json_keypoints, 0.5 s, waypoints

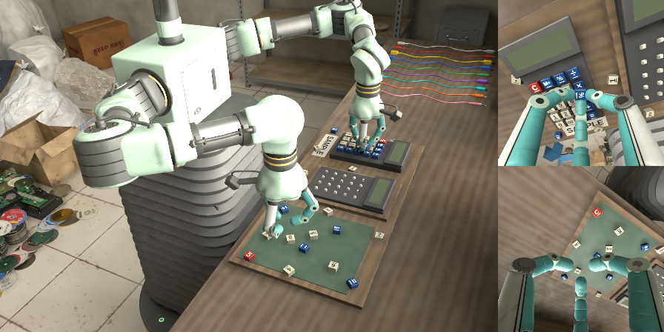R 473 -299 139, 0 0 -100, -1 100 0, 26, tips 0 -21 133, 18 10 133, -18 10 133. L 501 158 70, 0 0 -100, 16 -99 0, 11, tips 0 16 146, 15 -9 146, -6 -3 146. Base. Camera 769 -892 744, -43 70 -57, 88 47 -8
{"right": {"points": [472.9, -299.3, 259.2, 473.4, -322.3, 139.2, 472.9, -276.2, 139.2], "thumb": [0.0, -21.0, 132.5], "index": [18.3, 10.5, 132.5], "middle": [-18.3, 10.5, 132.5]}, "left": {"points": [500.8, 158.3, 189.9, 503.7, 142.8, 69.9, 498.6, 173.7, 69.9], "thumb": [0.0, 16.4, 146.4], "index": [15.2, -9.4, 146.3], "middle": [-5.8, -3.3, 145.7]}, "base": [0.0, 0.0, 0.000]}

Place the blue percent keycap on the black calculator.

{"right": {"points": [473.2, -299.9, 259.0, 473.6, -322.8, 139.0, 473.1, -276.7, 139.0], "thumb": [0.0, -21.2, 132.6], "index": [18.0, 10.8, 132.4], "middle": [-18.0, 10.8, 132.4]}, "left": {"points": [520.9, 62.1, 187.4, 531.3, 58.3, 67.5, 512.5, 65.2, 67.3], "thumb": [0.0, 11.7, 144.4], "index": [9.5, -4.4, 143.1], "middle": [-1.1, -0.5, 142.9]}, "base": [0.0, -0.1, 0.000]}
